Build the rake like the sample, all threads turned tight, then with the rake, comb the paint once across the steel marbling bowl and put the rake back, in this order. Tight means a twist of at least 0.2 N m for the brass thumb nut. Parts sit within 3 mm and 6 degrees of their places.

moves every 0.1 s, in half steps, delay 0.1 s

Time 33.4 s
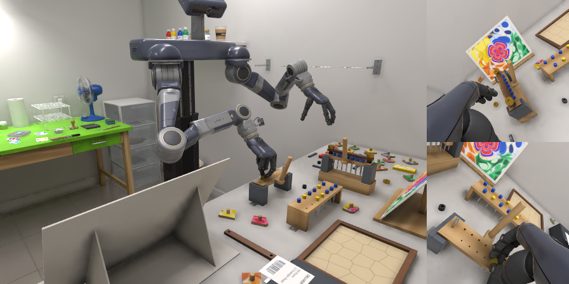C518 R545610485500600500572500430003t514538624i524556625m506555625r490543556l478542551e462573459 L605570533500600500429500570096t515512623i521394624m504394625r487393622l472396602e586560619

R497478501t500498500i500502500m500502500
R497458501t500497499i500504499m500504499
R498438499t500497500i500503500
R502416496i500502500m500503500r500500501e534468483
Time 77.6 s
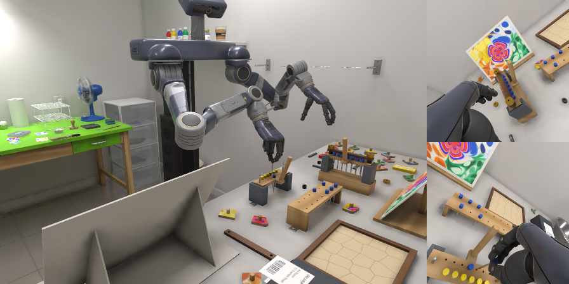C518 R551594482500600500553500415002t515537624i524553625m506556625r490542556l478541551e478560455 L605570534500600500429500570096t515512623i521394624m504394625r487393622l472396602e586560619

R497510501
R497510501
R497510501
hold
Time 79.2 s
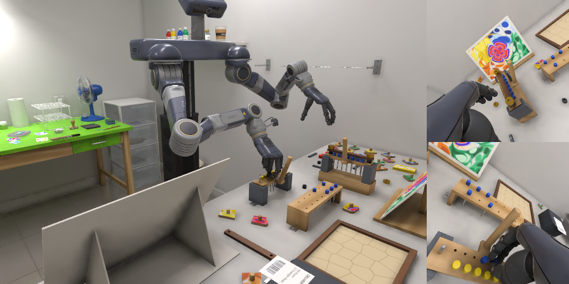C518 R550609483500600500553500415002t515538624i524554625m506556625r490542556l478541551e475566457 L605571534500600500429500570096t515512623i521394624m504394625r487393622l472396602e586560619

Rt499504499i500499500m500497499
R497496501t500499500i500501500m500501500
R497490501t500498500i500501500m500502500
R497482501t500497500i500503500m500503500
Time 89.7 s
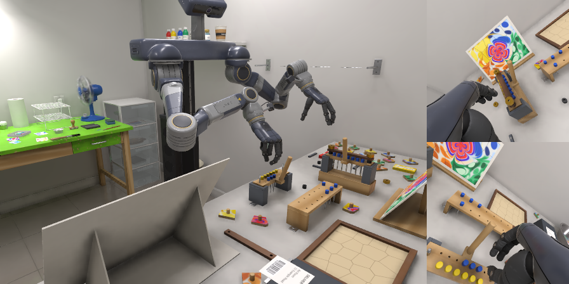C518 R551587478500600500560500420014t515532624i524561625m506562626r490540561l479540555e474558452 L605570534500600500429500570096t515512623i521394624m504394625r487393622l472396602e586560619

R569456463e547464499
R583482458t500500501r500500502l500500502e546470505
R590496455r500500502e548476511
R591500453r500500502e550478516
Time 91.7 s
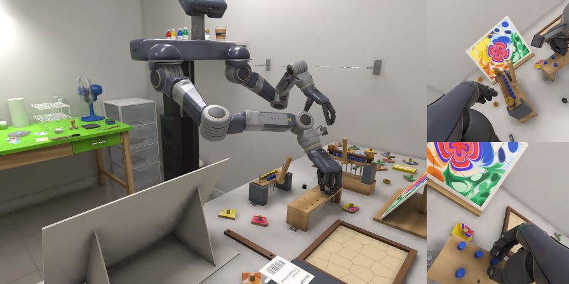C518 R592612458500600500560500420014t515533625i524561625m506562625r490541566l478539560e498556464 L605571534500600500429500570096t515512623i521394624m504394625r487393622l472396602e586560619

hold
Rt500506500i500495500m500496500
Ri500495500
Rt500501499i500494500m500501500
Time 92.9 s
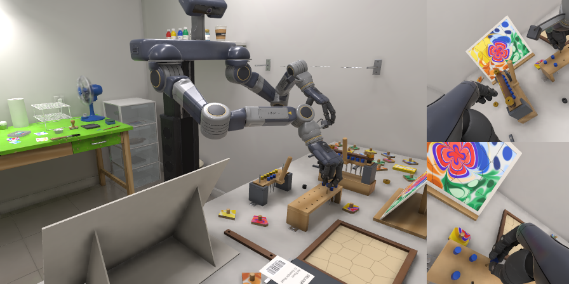C518 R592601458500600500560500420003t516539624i523555625m507558625r490540561l479539555e498552462 L605571534500600500429500570096t515512623i521394624m504394625r487393622l472396602e586560619

R488404503i499496498l500500498e504456482
R466418511t500509497r500501497l500501498
R436446524t500510497i499495498l500501498
R413474531m500494498r500501498l500501498
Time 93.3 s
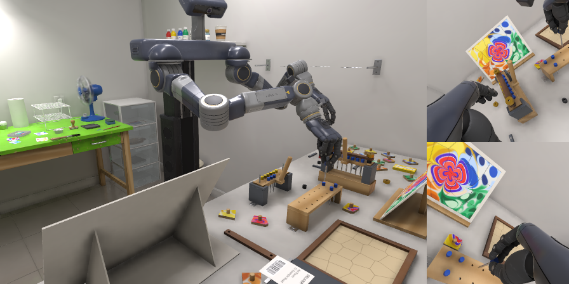C518 R585585461501600500560499420002t515539624i523555625m506558625r490541558l479540553e494547457 L606571534499600500429500570096t515512623i521394624m504394625r487393622l472396602e586560619

R403492535t500511496m500493497r500501498e444520473
R402500537l500501499e443522476
R402502537r499501499e444524483
R402502537r499502499e445522486
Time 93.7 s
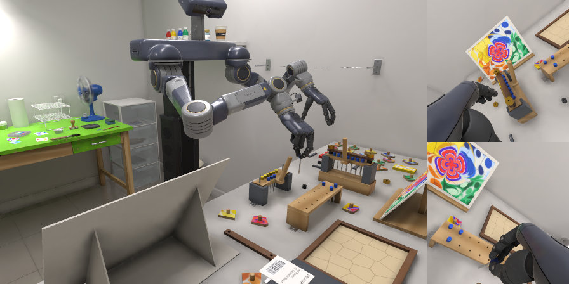C518 R562583469501600500560499420002t515539624i523555625m506558625r490542556l478541551e482552452 L605570534500600500429500570096t515512623i521394624m504394625r487393622l472396602e586560619

R402502537
R413514533
R429530527
R452542518
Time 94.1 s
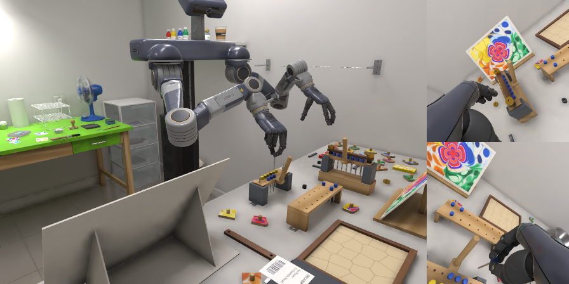C518 R545588475501600500560499420002t515539624i523555625m506558625r490543556l478542551e470558450 L605570534500600500429500570096t515512623i521394624m504394625r487393622l472396602e586560619

R479544508e476518505
R495532502
R499514502
hold
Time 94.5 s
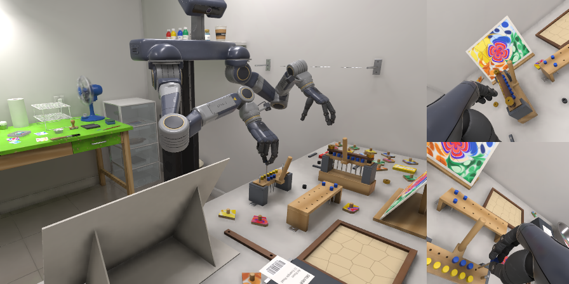C518 R544593476500600500560500420002t515539624i523555625m506558625r490543556l478542551e467561451 L605571533500600500429500570096t515512623i521394624m504394625r487393622l472396602e586560619

hold
hold
R496502500
R496504500
R496506500
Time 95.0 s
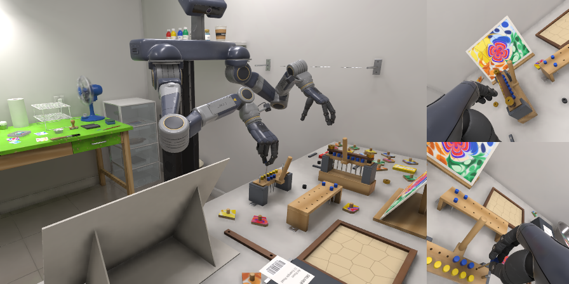C518 R544594476500600500560500420002t515539624i523555625m506558625r490543556l478542551e466561451 L605570534500600500429500570096t515512623i521394624m504394625r487393622l472396602e586560619

R498508499t499510497
R498510499
R497510501
hold
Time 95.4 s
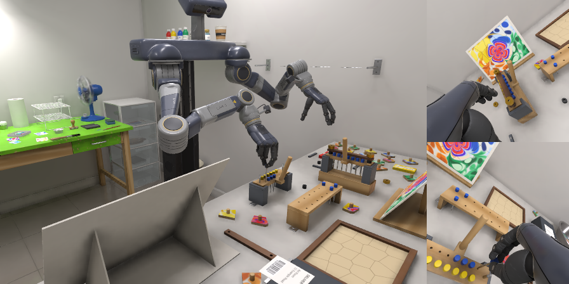C518 R544596476500600500560500420002t515539624i523555625m506558625r490543556l478542551e466562452 L605570534500600500429500570096t515512623i521394624m504394625r487393622l472396602e586560619

hold
hold
R498514504
R498530505
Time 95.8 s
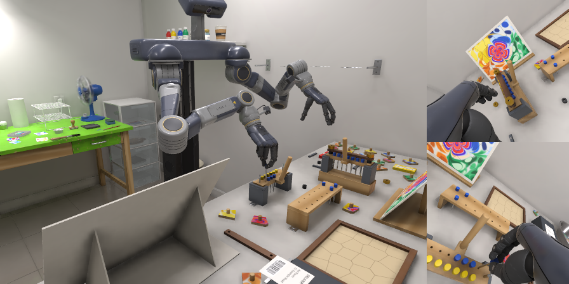C518 R544597476500600500560500420002t515539624i523555625m506558625r490543556l478542551e465563452 L605570534500600500429500570096t515512623i521394624m504394625r487393622l472396602e586560619

R498544505
R498548505e490514507
R498542504
R497530501
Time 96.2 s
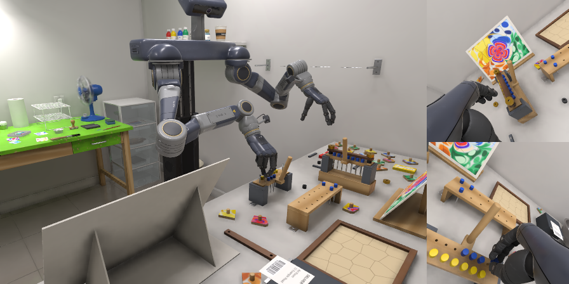C518 R544607477500600500560500420002t515539624i523554625m506558625r490543556l478542551e463566454 L605571534500600500429500570096t515512623i521394624m504394625r487393622l472396602e586560619

R497516501i500497499m500492496
hold
hold
Rt500509497
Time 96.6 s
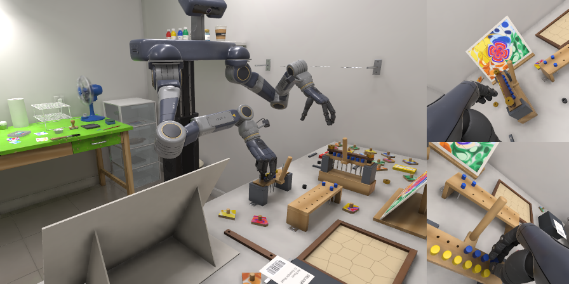C518 R544609477500600500560500420002t515539624i524554625m506558625r490543556l478542551e463567454 L605570533500600500429500570096t515512623i521394624m504394625r487393622l472396602e586560619

Rt500505499i500499500m500496499
Rt499500500i499500500m500499500
R497494501t500498500i500502500m500501500
R497486501t500497500i500503500m500503500
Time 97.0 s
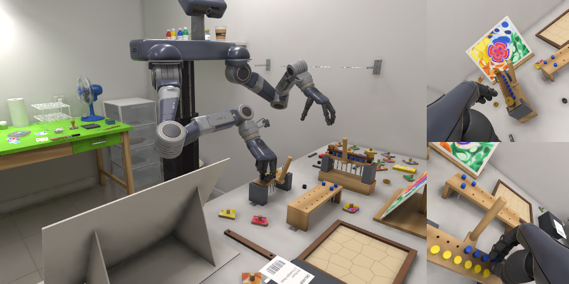C518 R544609477500600500560500420005t515538625i524555625m507559626r490543556l478542551e463567454 L605571533500600500429500570096t515512623i521394624m504394625r487393622l472396602e586560619

R499468502t500496500i500504500m500504500
R499448502i500504500m500504500
R500426500t500496500m500501500r500498502l500499502e524470485
R505408498500498500500m500499499r500499504l501497503e534458483
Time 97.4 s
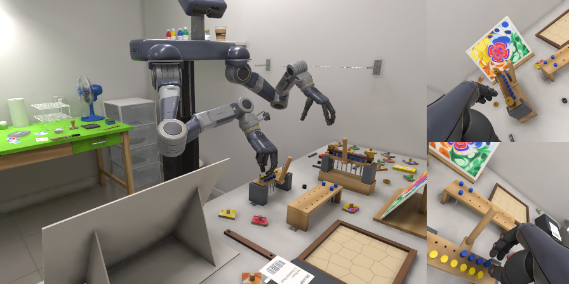C518 R544598477500600500560500420013t514534625i524560625m507563626r490543556l478541551e466563452 L605571534500600500429500570096t515512623i521394624m504394625r487393622l472396602e586560619

R527414493500496500500i500501500r500498507l501498505e543456487
R561438486500490500500m500499500l501499503e553458493
R587464478500486500500r500500503l500500502e554462498
R599484475500484500500r500500502l500500502
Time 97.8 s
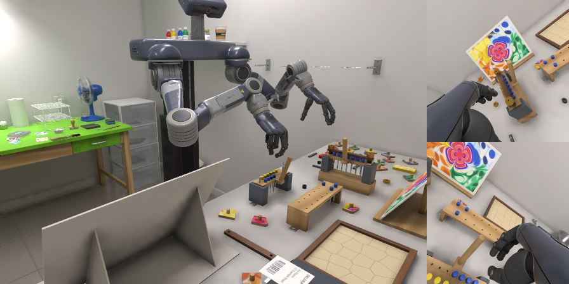C518 R559584473500600500566500425014t515532625i524561625m507562625r490541563l478539556e477554451 L605570534500600500429500570096t515512623i521394624m504394625r487393622l472396602e586560619

R602496474500484500500r500500502
R602500474499484497500r500500502l501500502
R603502472499484497500r500500502l501500502e555474518
R603504472499484497500e557474524
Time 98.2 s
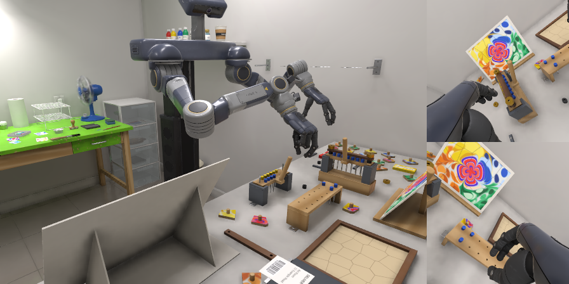C518 R579584469499600500574501432014t515532625i524561625m507562626r490541565l479539558e489548454 L605571534500600500429500570096t515512623i521394624m504394625r487393622l472396602e586560619

R596520473499486497500r500499501e553484528
R581548477499488497500
R556574484499490497500
R526592490
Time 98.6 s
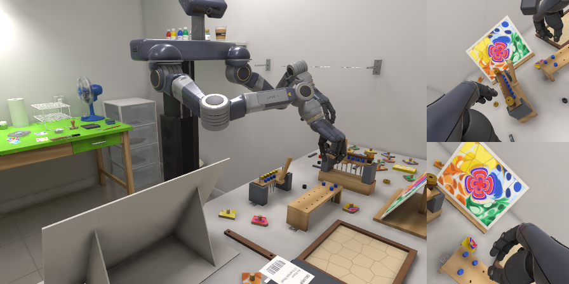C518 R597593464500600501580501440014t515532625i524561625m507562626r490540566l479539559e499548461 L606571534500600500429500570096t515512623i521394624m504394625r487393622l472396602e586560619

R504590495
R495574498498500499500
R496554500e500518511
R497540501e501510507
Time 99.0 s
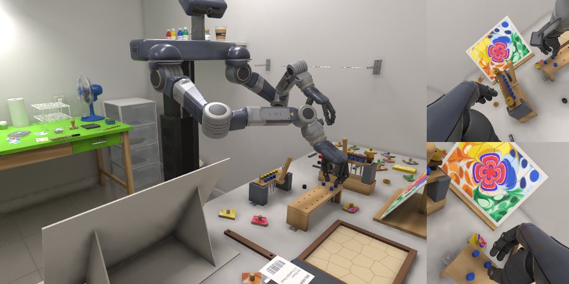C518 R598609464500600500580500440014t515532625i524561625m507562626r490540566l479539559e499554464 L605570534500600500429500570096t515512623i521394624m504394625r487393622l472396602e586560619

R496526498
R496512498
hold
hold
